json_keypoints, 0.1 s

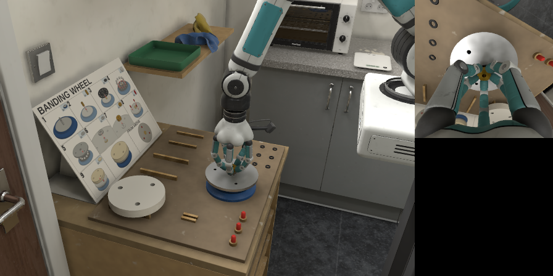R 466 99 934, -1 0 -100, 51 86 0, 22, tips 0 -18 146, 17 -5 146, 12 16 146, -11 16 146, -17 -6 146. Base. Camera 231 990 1562, 28 -81 -51, -94 -34 2
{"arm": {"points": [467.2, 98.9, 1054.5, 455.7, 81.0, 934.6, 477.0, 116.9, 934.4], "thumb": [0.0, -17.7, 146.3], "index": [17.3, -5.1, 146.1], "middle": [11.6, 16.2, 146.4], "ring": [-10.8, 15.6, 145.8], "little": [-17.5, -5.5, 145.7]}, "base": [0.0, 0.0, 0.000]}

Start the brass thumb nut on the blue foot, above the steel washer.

{"arm": {"points": [466.7, 99.3, 1053.2, 459.0, 87.7, 933.2, 472.8, 111.0, 933.1], "thumb": [0.0, -3.8, 139.0], "index": [0.4, -0.4, 136.1], "middle": [-0.1, -0.3, 135.7], "ring": [-1.2, 1.8, 137.0], "little": [-3.3, 1.3, 137.6]}, "base": [0.0, 0.1, 0.000]}
